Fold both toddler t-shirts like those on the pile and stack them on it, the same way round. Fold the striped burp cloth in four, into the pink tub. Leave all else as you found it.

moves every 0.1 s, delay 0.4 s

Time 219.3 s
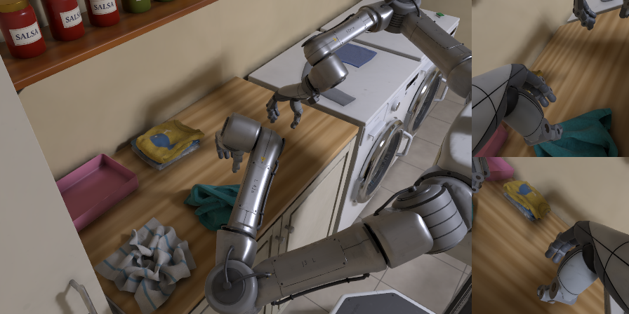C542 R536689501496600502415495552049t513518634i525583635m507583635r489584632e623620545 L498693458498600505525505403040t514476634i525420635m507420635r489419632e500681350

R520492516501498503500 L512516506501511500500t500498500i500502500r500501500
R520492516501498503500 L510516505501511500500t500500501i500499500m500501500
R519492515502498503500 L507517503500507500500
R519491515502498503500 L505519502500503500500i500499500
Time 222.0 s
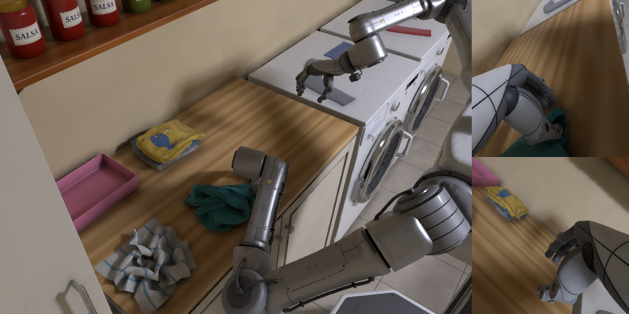C542 R558679522481598509413479544049t513518634i525583635m507583635r489584632e662616552 L513726467500600505490505401038t514476634i525422636m506422635r489422632e508697354

L499502497500500500500t501497500i500504500m500504500r500502500
L500502497t500496500i500503500m500501500r500503500
Lt501487497i499508498m500504499r500504500
L500502498500500500500t500500501i500502500m500502500r500502500
L500501498499500500500t500500501i500502500m500504500r500502500
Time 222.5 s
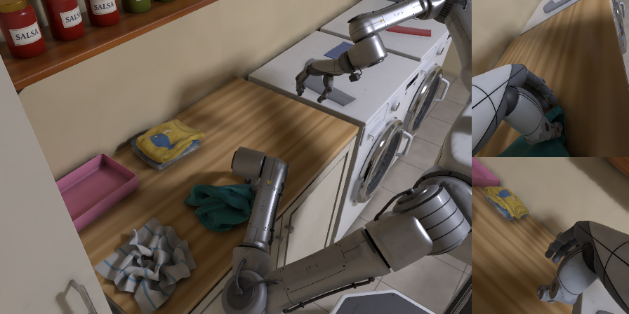C542 R558679522481598509413479544049t513518634i525583635m507583635r489584632e662616552 L513726466500600504491504401032t515473634i525425635m506423635r489426632e508697354

L500500498t499502502m500504501
L500501498t500497500i500503500m500501500r500503500
Lt501482494i499511497m500505498r500504500
L500501498499500500500t503469486i498519493m500510496r500505500
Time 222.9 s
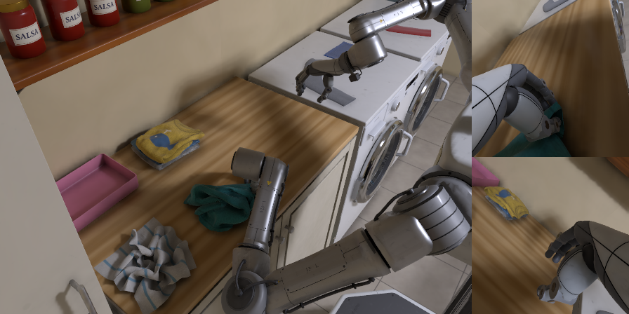C542 R558679522481598509413479544049t513518634i525583635m507583635r489584632e662616552 L513726465500600504490504401021t516466633i524430635m506427635r489429632e508697353

Lt503470486i498518493m500510496
Lt501480490i498513495r500503500
L501499499t501479490i498515494m500504499r500502500
Lt502478488i498517493m499505499r500503500
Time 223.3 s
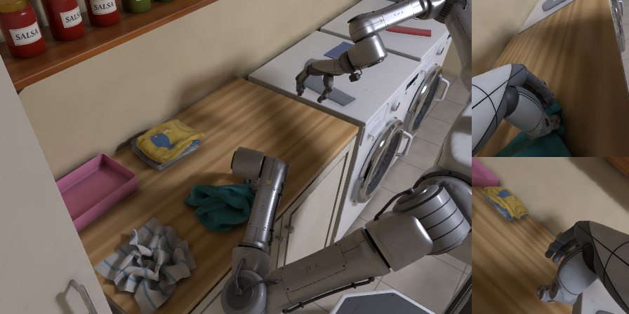C542 R558679522481598509413479544049t513518634i525583635m507583635r489584632e662616552 L512726465500600503490503400004t518456631i524438633m506432634r489433632e507696353

Lt502477488i498518493
Lt502476487i497519492m500506498r500503500
Lt502476487i497520492m500506498
Lt502476487r500502500
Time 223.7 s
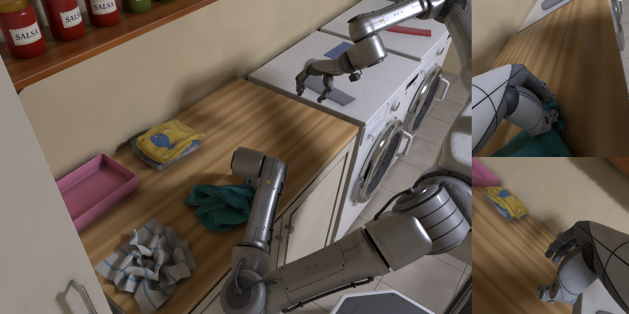C542 R558679522481598509413479544049t513518634i525583635m507583635r489584632e662616552 L512726465500600502490502400000t519451630i524438634m507438632r489437632e507696353

Lt502476487i499521491
Lt502475487i499521491m500506498r500501500
Lt502475487
Lt502475487i498522491r500501500
Lt502475487m500508497r500502500
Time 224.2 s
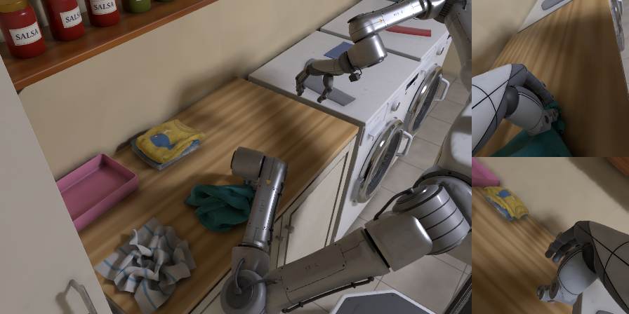C542 R558679522481598509413479544049t513518634i525583635m507583635r489584632e662616552 L512726465500600502490502400000t519451630i523438635m506440633r489440632e507696353

Lt502475487
Lt503474486i499523490
Lt503474486
Lt503474485m500509496r500501500
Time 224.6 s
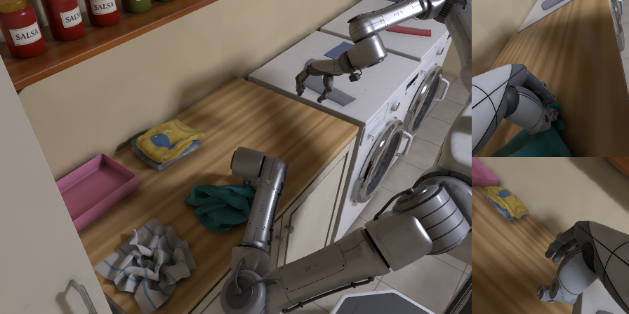C542 R558679522481598509413479544049t513518634i525583635m507583635r489584632e662616552 L512726465500600502490502400000t519450630i523438635m506440633r489441632e507696353

Lt503473485r500502500
Lt503473485i491518491
Lt503473485m499510496
L500500498t503473485i490518492
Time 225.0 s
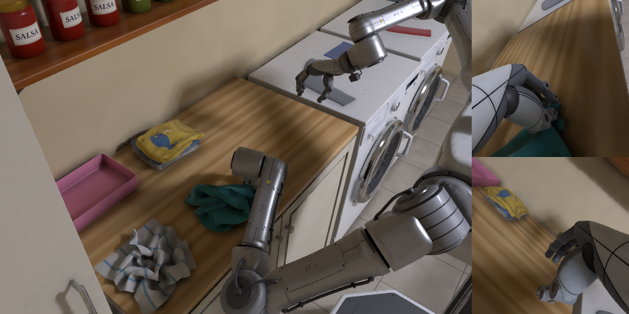C542 R558679522481598509413479544049t513518634i525583635m507583635r489584632e662616552 L512726465500600502490502400000t519450630i530441635m506440634r489443632e507696353

Lt503473485
Lt503474485
Lt503473485m500511495r500501500
Lt503473485
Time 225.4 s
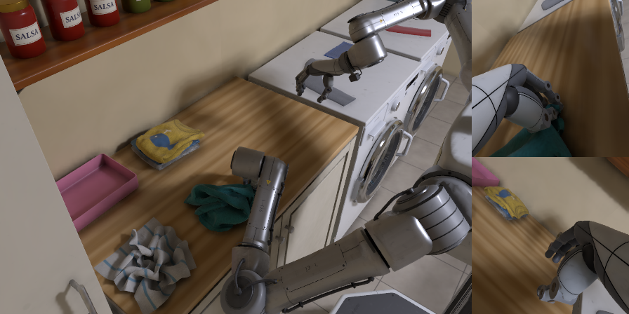C542 R558679522481598509413479544049t513518634i525583635m507583635r489584632e662616552 L512726465500600502490502400000t519449630i531443634m506439634r489444632e507696353

Lt503473485
Lt503473485m499512495r500501499
Lt503474485
Lt503474485
R501498499500499501500 L501497499t503474484i489519491
R501497498501498501500 L500495499t503474484
R502496498501498501500 L500492499t503474485
R502496498 L499489499t503474485
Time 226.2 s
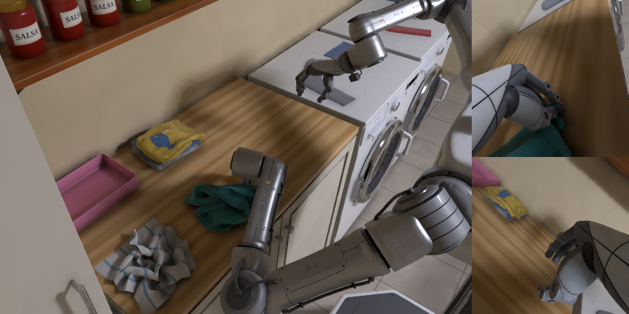C542 R558679522481598509413479544049t513518634i525583635m507583635r489584632e662616552 L512726464500600502490502400000t519447631i532443635m505440635r489446631e507696353

R502496498500499501500 L499487499t503474485i490521490r500501500
R501497497500498501500 L499486499t503474485
R501497497501498501500 L499485499t503474485
R502496498501498501500 L499484499t503474485i491522490
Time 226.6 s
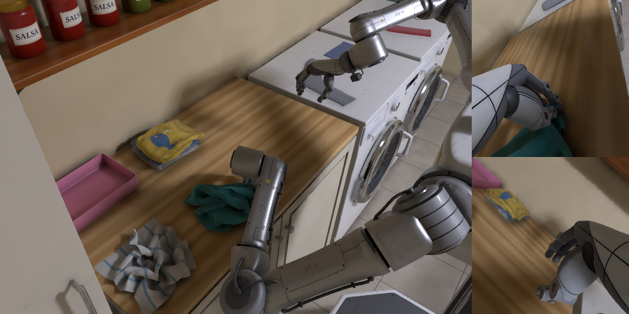C542 R558679521480598509412478542049t513518634i525583635m507583635r489584632e663616552 L512725464500600502490502400000t519447630i531441635m505440635r489446631e507695353

R502496498500498502500 L499482499501499500500t503474484m501512494
R502496498500498502500 L498480499501498500500t503474484i491524488
R502496498501498501500 L496477499501497500500t503473484i493528487m500512494
R501496497501498501500 L495474499501496500500t503474484
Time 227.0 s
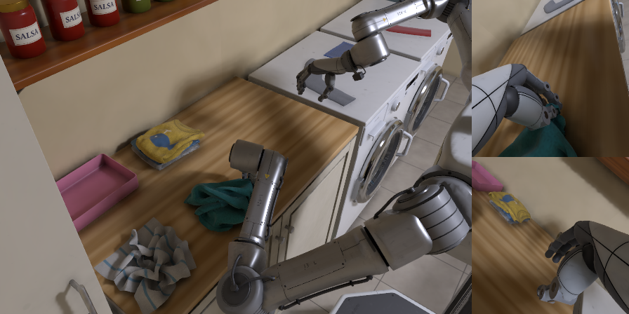C542 R558677521479597509411477540049t513518634i525583635m507583635r489584632e664616552 L511719464500600502490502400000t519446631i530441636m505440635r489447631e505692353

R501497497500498501500 L495471500502496500500t503474484i492527488
R502497498500498501500 L495470500502497500500t503474484
R502496498500498501500 L494468501502497500500t503474484
R502496498501498501500 L494467501501496500500t503473484
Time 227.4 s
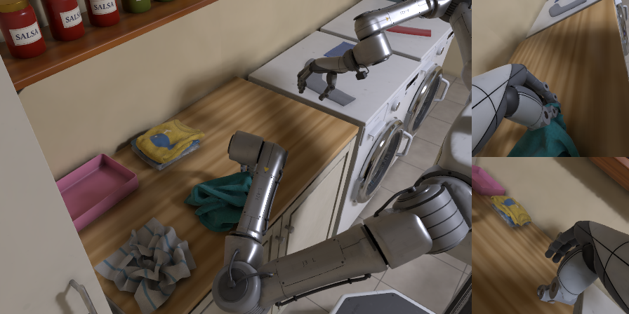C542 R559676520476597509411474537049t513518634i525583635m507583635r489584632e666616552 L510711464500600503493503400000t519447631i528438637m506440635r489447631e503688354

R502496498501498501500 L494466501501496500500t503473484
R501496498500498501500 L494466501501497500500t503473484
R501496498500498502500 L495466502502497500500t503473484e495488511
R502497498 L495467502502496500500t503473484e495488510
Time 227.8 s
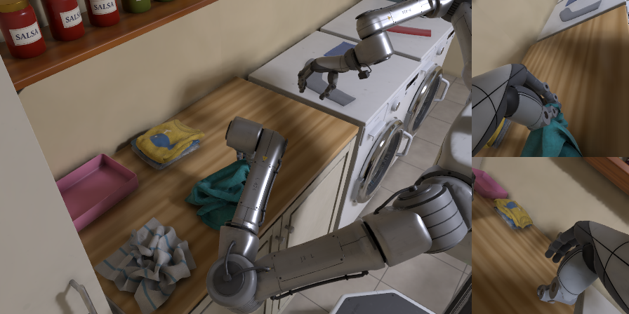C542 R559675519475596509410473534049t513518634i525583635m507583635r489584632e668615552 L507698465500600506498506400000t519447631i528438637m506440635r489447631e500682355

R502497497501499501500 L496469503503496500500t503473484
R502496497501498501500 L497469503503495501500t503473484
R502496497500498501500 L497469502504495501500t503473484
R502497498500498501500 L497469502504495501500t503473484
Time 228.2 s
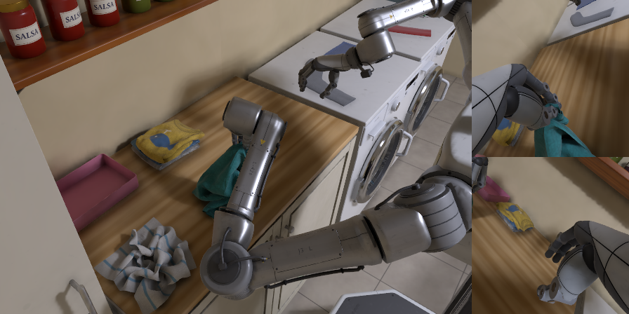C542 R559673519473596509410471531049t513518634i525583635m507583635r489584632e669615551 L504684465500600508504508400000t519447631i528438637m506440635r489447631e497675358

R501497498500498501500 L498469503504495501500t503473484
R501497498501498501500 L498468504504495501500t503473484
R502496498501498501500e502497499 L498469503504495501500t503473484
R502496497500498501500e502497499 L498469503504495501500t503473484
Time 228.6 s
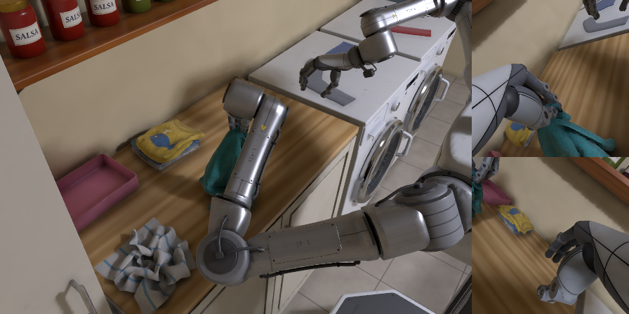C542 R560672518471595509409470529049t513518634i525583635m507583635r489584632e671615551 L502671467498599512511513401000t519447631i528438637m506440635r489447631e495669361

R502496497500498501500e501499499 L498468504504495501500t503473484
R502497498500498502500 L498468505504495500500t503473484
R502497498500498502500 L499468505504495500500t503473484
R501496498501498501500 L499470504504495501500t503473484
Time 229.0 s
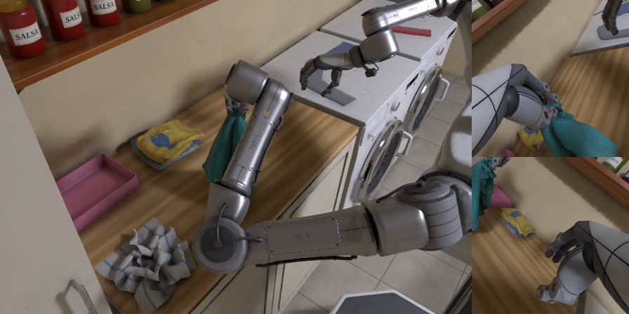C542 R560671518469595509409468526049t513518634i525583635m507583635r489584632e672614551 L501658469496598518518518403000t519447631i528438637m506440635r489447631e493663364

R501497498 L500481502t503473484
Lt503473484
Lt503473484
Lt503473484
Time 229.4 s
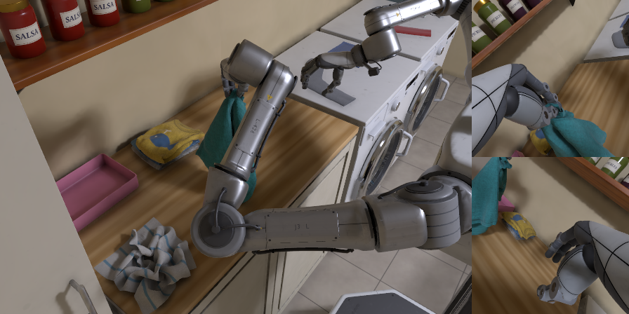C542 R560670517467594508409466523049t513518634i525583635m507583635r489584632e674614550 L500644472494597523525524406000t519447631i528438637m506440635r489447631e492656368

L501499499t503473484
Lt503473484
Lt503473484
Lt503473484
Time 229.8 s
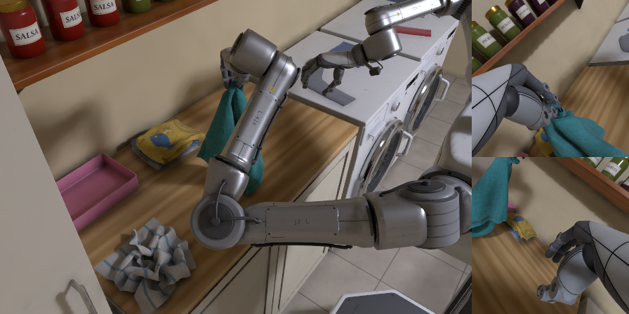C542 R560669517467594508409466522049t513518634i525583635m507583635r489584632e675614550 L499639473493597525527526407000t519447631i528439637m506440635r489447631e492653370

Lt503473484
Lt503473484
Lt503473484
Lt503473484
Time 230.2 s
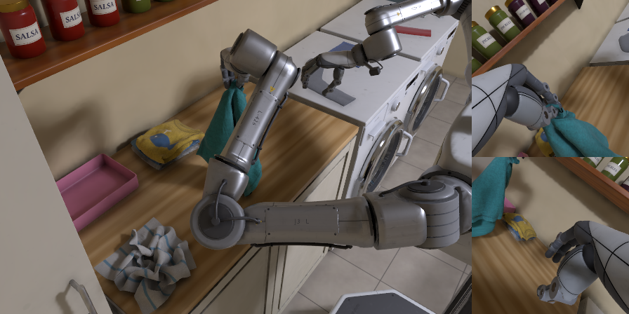C542 R560669517467594508409466522049t513518634i525583635m507583635r489584632e675614550 L499639473493597525527526407000t519447631i528439637m506440635r489447631e492653370

Lt503473484
Lt503473484
Lt503473484
Lt503473484
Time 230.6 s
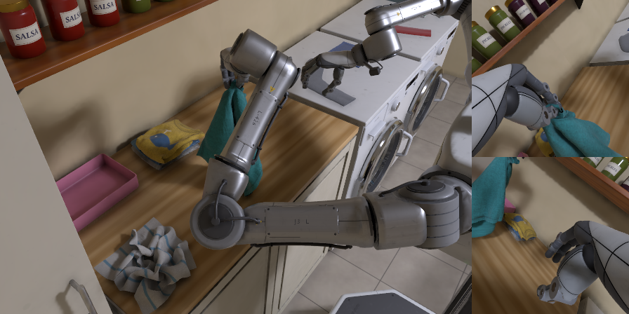C542 R560669517467594508409466522049t513518634i525583635m507583635r489584632e675614550 L499639473493597525527526407000t519447631i528439637m506440635r489447631e492653370

Lt503473484
Lt503473484
Lt503473484
Lt503473484
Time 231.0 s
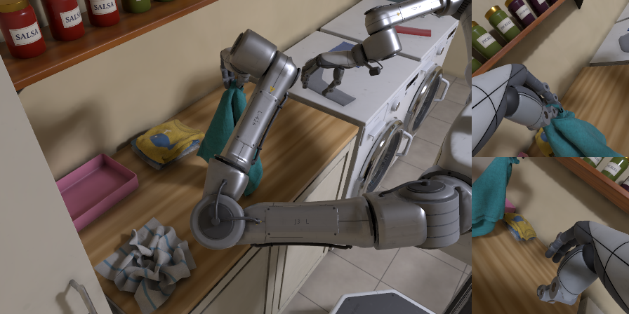C542 R560669517467594508409466522049t513518634i525583635m507583635r489584632e675614550 L499639473493597525527526407000t519447631i528438637m506440635r489447631e492653370

Lt503473484
Lt503473484
R501497499 L501497499t503473484
R501490499e498492500 L501490499t503473484e500493502
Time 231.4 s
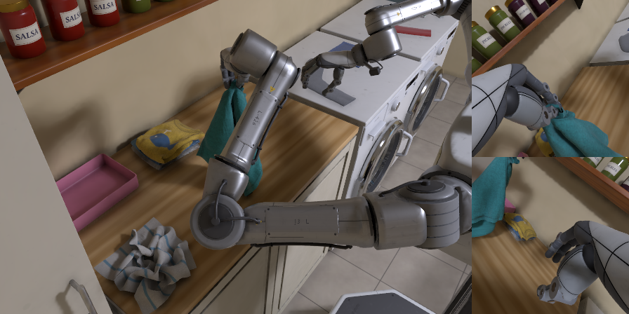C542 R560669517467594508409466522049t513518634i525583635m507583635r489584632e675614550 L499639473493597525527526407000t519447631i528439637m506440635r489447631e492653370

R501482499e498483500 L501481499t503473484e500485502
R501475499e498479500 L501475498t503473484e500479502
R501474498e499479500 L501475498t503473484e500478502
R500477499e498481500 L501478499t503473484e500480501
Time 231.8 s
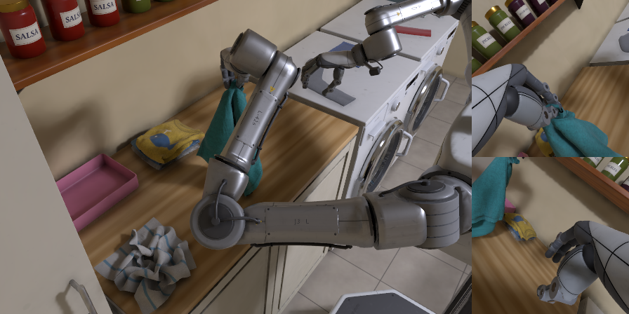C542 R560669517467594508409466522049t513518634i525583635m507583635r489584632e675614550 L499639473493597525527526407000t519447631i528439637m506440635r489447631e492653370

R500482499e498483501 L500482499t503473484e500483501
R500485499e497484501 L500484499t503473484e500485500
R501488499e497486502 L501488499t503473484e501488499
Re497493502 Lt503473484
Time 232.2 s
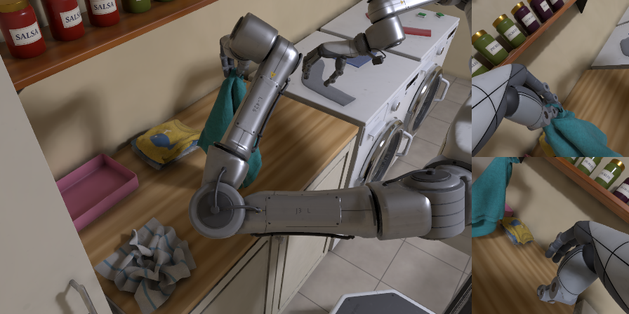C542 R560660517467594508409466522049t513518634i525583635m507583635r489584632e675605550 L499630473493597525527526407000t519447631i528439637m506440635r489447631e492644371

Lt503473484
Lt503473484
R500499499 Lt503473484
Lt503473484
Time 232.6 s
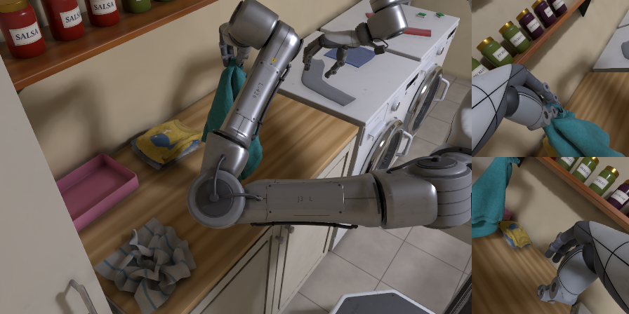C542 R560653517467594508409466522049t513518634i525583635m507583635r489584632e675598550 L499623473493597525527526407000t519447631i528439637m506440635r489447631e492637370

Lt503473484
L502496501501500500500t503473484
R501498500500500501500 L502491505502500500500t503473484
R501498501500500502500 L503489508502500501500t503473484
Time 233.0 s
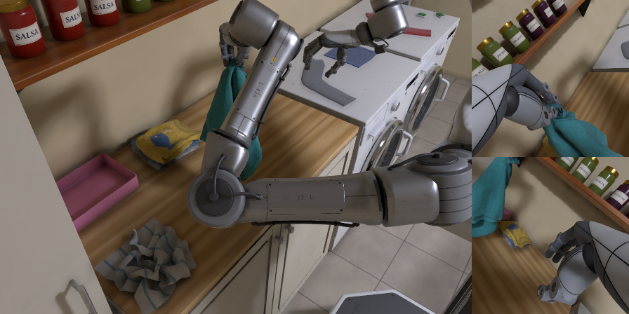C542 R560653517467594508409466522049t513518634i525583635m507583635r489584632e675597550 L499623473493597525527526407000t519447631i528439637m506440635r489447631e492637370

R501499502500500503500 L504488510502500501500t503473484
R501499502501500502500t500502500i500499500r500499500 L504488510502500501500t503473484
R501498501501500502500t500506500i500497500m500498500 L503488509503500501500t503473484
R501498500501500502500t500501500i500499500m500499500r500499500 L503488508t503473484
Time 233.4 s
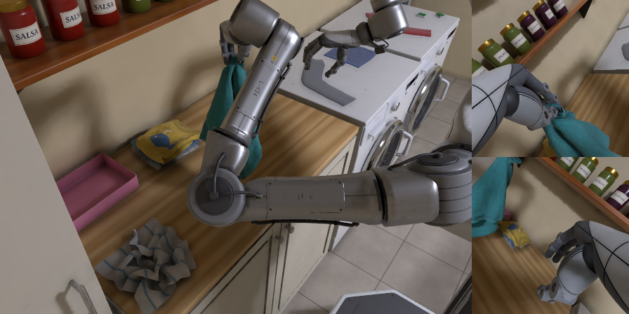C542 R560653517466594508409465522049t513518634i525583635m507583635r489584632e675597550 L500622474493596526527527408000t519447631i528439637m506440635r489447631e492636371

R501498500500500502500r500499500 L503488508503500500500t503473484
R501498501500500502500t500498500r500499500 L503488509503500500500t503473484
R500499501501500502500 L503489509503500501500t503473484
R500499501501500502500m500499500 L503488509t503473484
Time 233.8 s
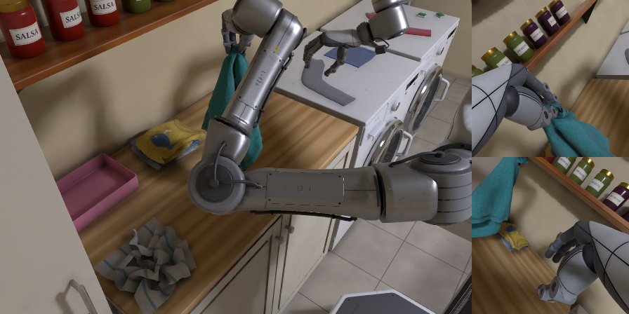C542 R560653518463593509410462522046t514520634i525582635m507583635r489584632e676598550 L501617479491595529527530408000t519447631i528439637m506440635r489447631e492634376

R501498501500500502500 L503488509502500501500t503473484
R501498501500500502500t500502500i500499500r500499500 L503488509503500501500t503473484
R501498501501500502500t500507499i500497500m500499500 L504489509503500501500t503473484
Rt500501500i500499500 L503491506t503473484
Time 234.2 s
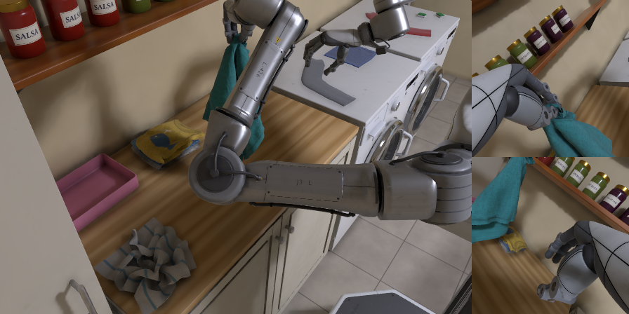C542 R560652519460591509411459522046t513520634i525582635m507582635r489583632e678599550 L502612483491594532526534410000t519447631i528439637m506440635r489447631e492632380

L501495502501499500500t503473484
Lt503473484
Rt500498500 L500499498501500500500t503473484
Lt503473484
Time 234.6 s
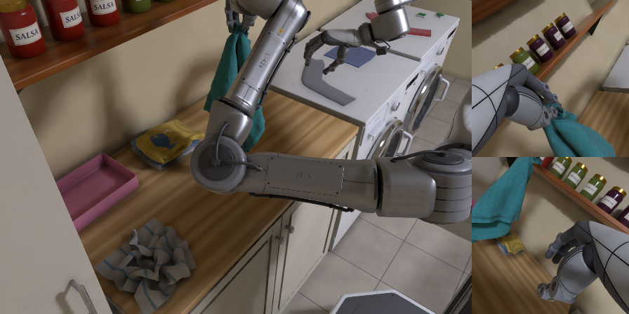C542 R560652520458590510412457521043t514522634i525581635m507581635r489582632e679599550 L503608488490593535526537411000t519447631i528439637m506440635r489447631e493629385

Lt503473484
Lt503472484
L501499498t503472484
R500499499 Lt503472484
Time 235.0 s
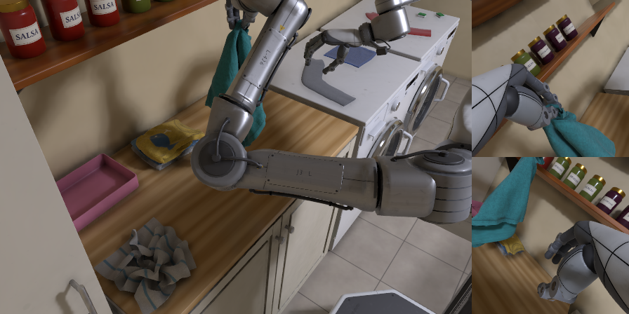C542 R560652520458590510413457521043t514521634i525581635m507581635r489582632e679599550 L503607489490593536526538411000t519447631i528439637m506440635r489447631e493629386

Lt503472484
Lt503472484r500501500
Lt503472484
Lt503472484
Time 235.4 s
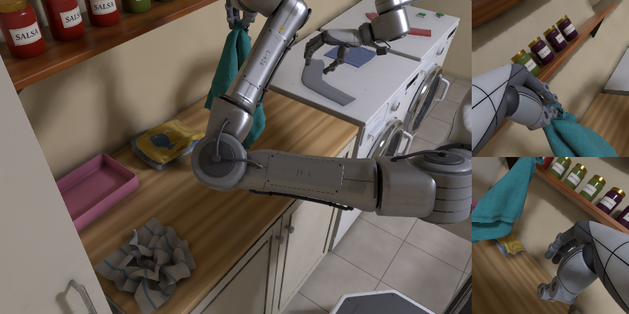C542 R560652520458590510412457521044t514520634i525581635m507581635r489582632e679599550 L503607489490593536526538411000t519448631i528439637m506440635r489447631e493629386

Lt503472484
Lt503472484
Lt503472484
Lt503472484
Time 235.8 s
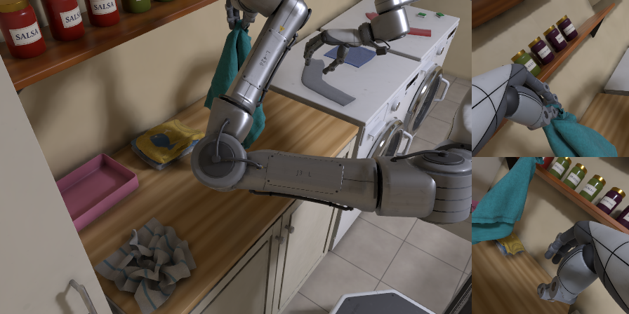C542 R560652520458590510412457521044t514520634i525581635m507581635r489582632e679599550 L503607489490593536526538411000t519447631i528439637m506440635r489447631e493629386

Lt503472484
Lt503472484
Lt503472484
Lt503472484
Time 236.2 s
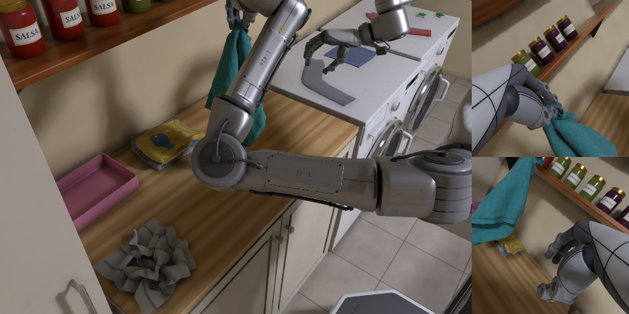C542 R560652520458590510412457521044t514520634i525581635m507581635r489582632e679599550 L503607489490593536526538411000t519447631i528439637m506440635r489448631e493629386

Lt503472484
Lt503472484
Lt503472484
Lt503472484m500513494
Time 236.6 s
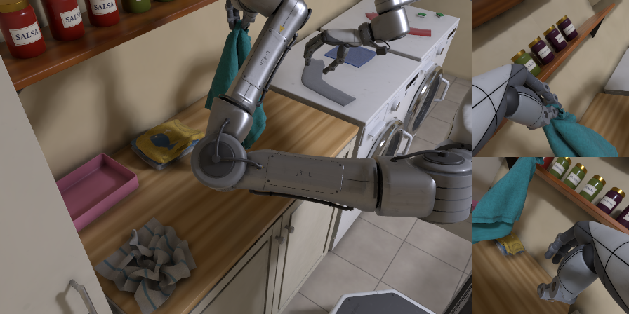C542 R560652520458590510412457521044t514520634i525581635m507581635r489582632e679599550 L503607489490593536526538411000t519447631i528439637m506440635r489448631e493629386

Lt503472484
Lt503472484
Lt503472484
Lt503472484
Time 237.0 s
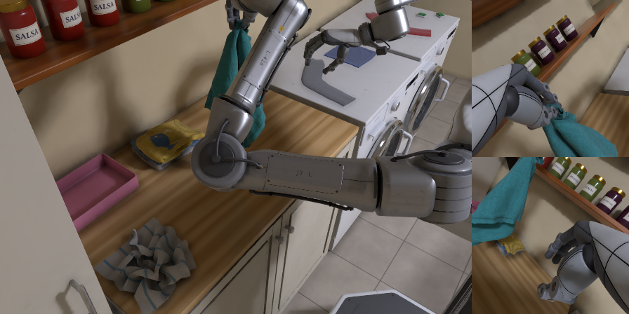C542 R560652520458590510412457521044t514520634i525581635m507581635r489582632e679599550 L503607489490593536526538411000t519447631i528439637m506440635r489448631e493629386

Lt503472484
Lt503472484
Lt503472484
Lt503472483
Lt503472483
Lt503472483
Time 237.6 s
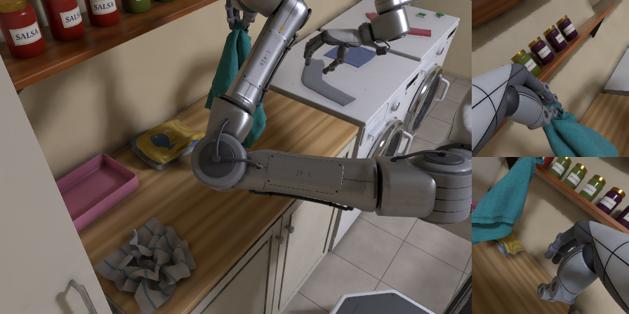C542 R560652520458590510412457521044t514520634i525581635m507581635r489582632e679599550 L503607489490593536526538411000t519447631i528439637m506440635r489448631e493629386

Lt503472484
Lt503472484
Lt503472484
Lt503472484
Lt503472484
Lt503472484
Lt503472484
Lt503472484
Lt503472484
R496499499497500500500 Lt503472484
R487498500492499500500 Lt503472484
R479497500488498499500 L500499498t503472484
R477496500487498499500 Lt503472484
R477496500487498499500 Lt503472484
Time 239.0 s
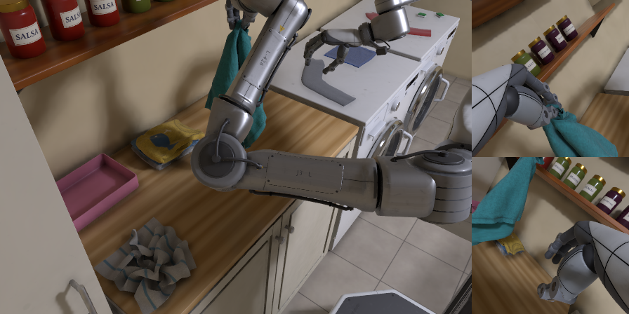C542 R560652520458590510412457522044t514520634i525581635m507581635r489582632e679599550 L503607489490593536526538411000t519447631i528439637m506440636r489448631e493629386

R478496500487498499500 Lt503472484
R478497500487498499500 Lt503472483
R478497500487498499500 Lt503472483
R478497501487498499500 Lt503472484
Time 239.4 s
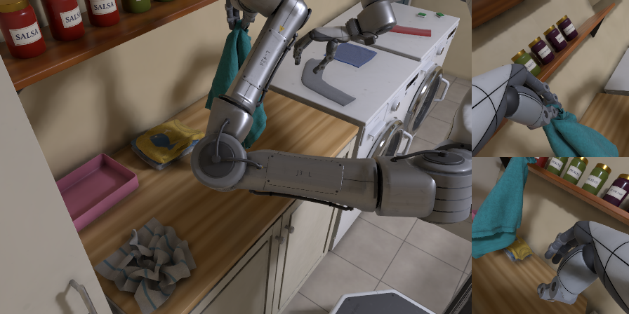C542 R551651520459591493411462526044t514520634i525581635m507581635r489582632e674600551 L502607489490593536526538411000t519447631i528439637m506440636r489448631e493629386

R478497501488498499500 Lt503472484
R478497501487498500500e479517504 Lt503472484
R478497500487498500500 Lt503472484
R478498500487498500500 Lt503472484
